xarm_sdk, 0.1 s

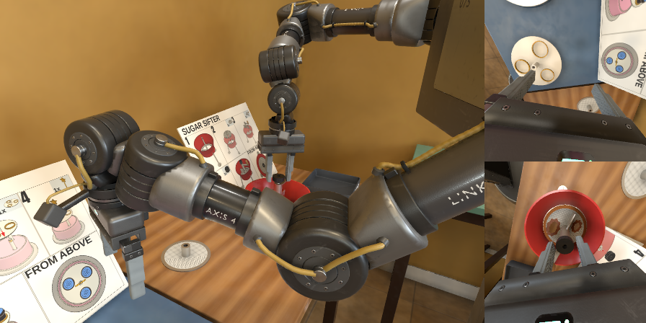R 409 -241 168, 0 1 -100, 95 31 0, 41. L 633 171 176, 0 0 -100, 73 -68 0, 110. Base. Camera 391 555 528, 13 -92 -38, -99 -15 2
right.set_servo_cartesian([409.5, -240.8, 168.4, 179.8, -0.3, 107.8])
right.set_gripper_position(318)
left.set_servo_cartesian([632.8, 170.5, 176.5, -179.9, 0.1, 46.8])
left.set_gripper_position(850)
base.move(0.0, 0.0, 0.0)

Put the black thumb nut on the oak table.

right.set_servo_cartesian([409.3, -240.0, 168.2, 180.2, -0.1, 81.8])
right.set_gripper_position(9)
left.set_servo_cartesian([632.8, 170.3, 176.6, -179.9, 0.1, 46.8])
